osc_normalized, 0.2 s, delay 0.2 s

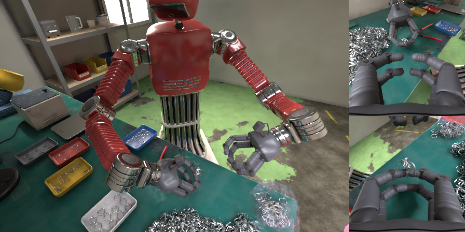R 653 -78 718, -17 79 -59, 98 8 -18, 0, tips 18 -6 130, 18 8 130, -18 6 131, -18 -5 131. L 660 25 778, -6 -87 -48, -100 8 -1, 14, tips 18 16 130, 18 -14 130, -18 -14 130, -18 14 130. Camera 979 -168 1207, -81 10 -58, 17 98 -6

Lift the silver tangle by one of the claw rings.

[0.000, 0.000, 0.000, 0.000, 0.000, 0.000, 1.00, 0.000, 0.000, 0.000, 0.000, 0.000, 0.000, 0.000, 0.000, 0.000, 0.000, 0.000, 0.000, -0.011, -0.126, -0.084, 0.010, 0.015, 0.008, 0.75, 0.000, 0.000, 0.000, 0.000, 0.000, 0.000, 0.000, 0.000, 0.000, 0.000, 0.000, 0.000]
